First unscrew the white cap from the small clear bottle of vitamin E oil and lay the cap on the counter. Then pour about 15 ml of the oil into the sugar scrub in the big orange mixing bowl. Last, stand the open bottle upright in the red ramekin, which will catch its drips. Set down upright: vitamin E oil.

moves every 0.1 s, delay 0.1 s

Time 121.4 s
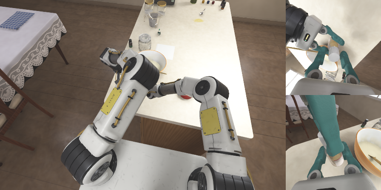C557 R482677394438536570559462571033e555603319 L481668390538591516419525553035e498584323

L501498498524554510500
L500498498522550509500
L500499499514533506500e501503501
hold
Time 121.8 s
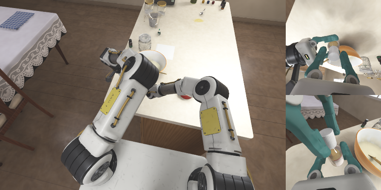C557 R482677394438536570559462571033e555603319 L481668390539591517473493596035e498583323

L501499499501503500500
L501499498500500500465
L500499498500500500500
hold
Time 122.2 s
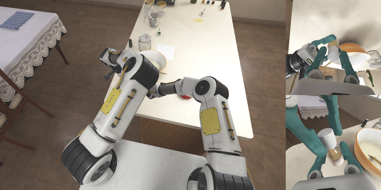C557 R482677394438536570559462571033e555604319 L481669390539591516479491597035e498584322

hold
L501499499
hold
hold
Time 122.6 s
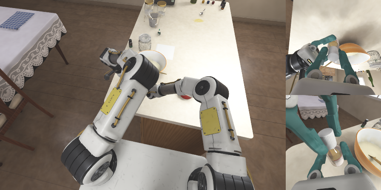C557 R482677394438536570559462571033e555603319 L481669390539591516479491597024e498584323

hold
L500499499499497499500
L500499499491479496500
L500498499483460493500
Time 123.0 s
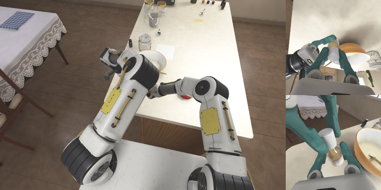C557 R482677394438536570559462571033e555603319 L481669390539591516475493597024e498584323

L501498499478449491500
L501498499478447490500
L501499498478446490500
L501499498477446490500
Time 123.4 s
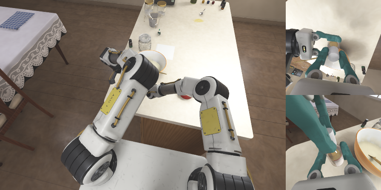C557 R482677394438536570559462571033e555603319 L481668390539591516421523557024e498583323

L501498499477445490500
L501498499477446490500e502504500
L501498499477446490500
L501499498477446490500
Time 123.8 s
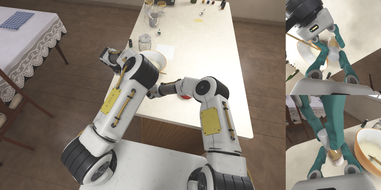C557 R482677394438536570559462571033e556603319 L481668390539591516411541480024e498584323

L501498499478446490500
L501498499477446490500
L501498499477446490500
L501499499477446490500
